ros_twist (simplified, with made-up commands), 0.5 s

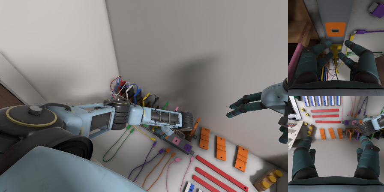R 453 -111 427, 0 0 -100, 0 100 0, 112, tips 19 -66 131, 19 66 131, -19 66 131, -19 -66 131. L 444 167 56, -3 49 -87, -100 -2 2, 29, tips 19 28 131, 19 -17 131, -19 -15 131, -19 13 130. Base. Camera 117 43 772, 52 36 -78, 57 -82 0

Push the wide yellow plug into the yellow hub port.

right_twist: {linear: {x: 0.000, y: 0.001, z: 0.000}, angular: {x: 0.00, y: 0.00, z: 0.00}}
right_gripper: {position: 0.112}
right_thumb: {thumb_x: 0.000, thumb_y: 0.000, thumb_z: 0.000}
right_index: {index_x: 0.000, index_y: 0.000, index_z: 0.000}
right_middle: {middle_x: 0.000, middle_y: 0.000, middle_z: 0.000}
right_ring: {ring_x: 0.000, ring_y: 0.000, ring_z: 0.000}
left_twist: {linear: {x: -0.001, y: 0.002, z: -0.006}, angular: {x: -0.37, y: -0.02, z: 0.02}}
left_gripper: {position: 0.033}
left_thumb: {thumb_x: 0.000, thumb_y: 0.000, thumb_z: 0.000}
left_index: {index_x: 0.000, index_y: -0.003, index_z: 0.004}
left_middle: {middle_x: 0.000, middle_y: 0.000, middle_z: 0.000}
left_ring: {ring_x: 0.000, ring_y: 0.000, ring_z: 0.000}
cmd_vel: {linear: {x: 0.000, y: 0.000}, angular: {z: 0.000}}
